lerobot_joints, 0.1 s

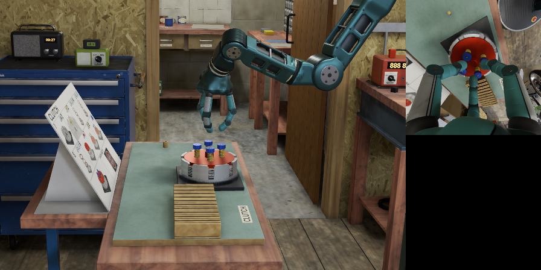R joints -14 26 89 -34 -93 -123, 549 57 169, 2 3 -100, -63 77 1, 30, tips 0 -23 152, 20 12 152, -20 12 152. Torso joints 839. Base. Camera 555 1655 597, 1 -96 -27, -100 -2 2
{"j1.pos": -14.1, "j2.pos": 26.1, "j3.pos": 88.8, "j4.pos": -34.4, "j5.pos": -93.4, "j6.pos": -123.3, "grip.pos": 20, "thumb_x.pos": 0.0, "thumb_y.pos": -23.2, "thumb_z.pos": 152.1, "index_x.pos": 20.1, "index_y.pos": 11.6, "index_z.pos": 152.4, "middle_x.pos": -19.9, "middle_y.pos": 11.5, "middle_z.pos": 152.2, "t1.pos": 838.6, "forward.pos": 0.0, "left.pos": 0.0, "turn_left.pos": 0.0}

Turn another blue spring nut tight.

{"j1.pos": -11.5, "j2.pos": 24.4, "j3.pos": 91.0, "j4.pos": -26.3, "j5.pos": -85.1, "j6.pos": -139.4, "grip.pos": 20, "thumb_x.pos": 0.0, "thumb_y.pos": -22.8, "thumb_z.pos": 152.1, "index_x.pos": 19.9, "index_y.pos": 11.0, "index_z.pos": 151.9, "middle_x.pos": -19.5, "middle_y.pos": 11.3, "middle_z.pos": 152.3, "t1.pos": 838.6, "forward.pos": 0.0, "left.pos": 0.0, "turn_left.pos": 0.0}
